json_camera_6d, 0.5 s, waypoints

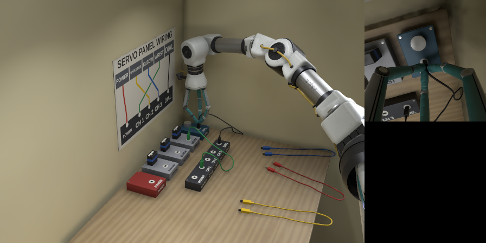R 64 -6 1680, 8 87 48, 93 -24 28, 1, tips 0 -6 200, 6 7 200, -6 2 200. Base. Camera 1587, 1 -89 -46
{"arm": {"position": [0.064, -0.006, 1.680], "rotation": [-0.358, -0.430, 0.829, 0.930, -0.237, 0.279], "gripper": 0.001, "thumb": [0.000, -0.006, 0.200], "index": [0.006, 0.007, 0.200], "middle": [-0.006, 0.002, 0.200]}, "base": [0.000, 0.000, 0.000]}

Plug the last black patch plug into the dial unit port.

{"arm": {"position": [0.064, -0.006, 1.681], "rotation": [-0.358, -0.430, 0.829, 0.930, -0.238, 0.279], "gripper": 0.019, "thumb": [0.000, -0.016, 0.199], "index": [0.013, 0.010, 0.199], "middle": [-0.015, 0.007, 0.199]}, "base": [0.000, 0.000, 0.000]}
